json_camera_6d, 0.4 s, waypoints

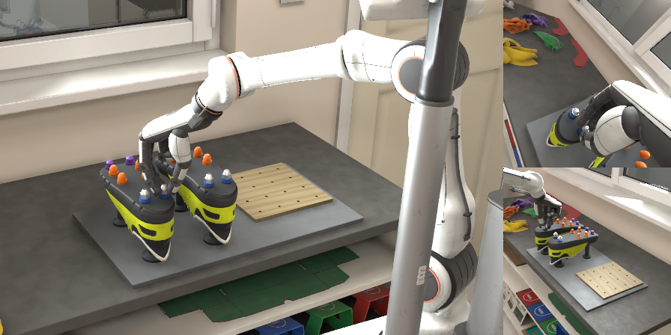R -177 39 1735, -4 90 42, -89 -22 39, 7, tips 16 55 175, 35 79 177, 8 85 178, -14 58 86, -30 58 77. Base. Camera 981, 4 -90 -44
{"arm": {"position": [-0.177, 0.039, 1.735], "rotation": [-0.446, 0.362, -0.818, -0.894, -0.223, 0.389], "gripper": 0.007, "thumb": [0.016, 0.055, 0.175], "index": [0.035, 0.079, 0.177], "middle": [0.008, 0.085, 0.178], "ring": [-0.014, 0.058, 0.086], "little": [-0.030, 0.058, 0.077]}, "base": [0.000, 0.000, 0.000]}

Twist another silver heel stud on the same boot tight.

{"arm": {"position": [-0.177, 0.038, 1.734], "rotation": [-0.739, 0.261, -0.621, -0.672, -0.341, 0.657], "gripper": 0.000, "thumb": [0.026, 0.073, 0.169], "index": [0.032, 0.072, 0.174], "middle": [0.008, 0.072, 0.172], "ring": [-0.015, 0.059, 0.080], "little": [-0.030, 0.059, 0.073]}, "base": [0.000, 0.000, 0.000]}
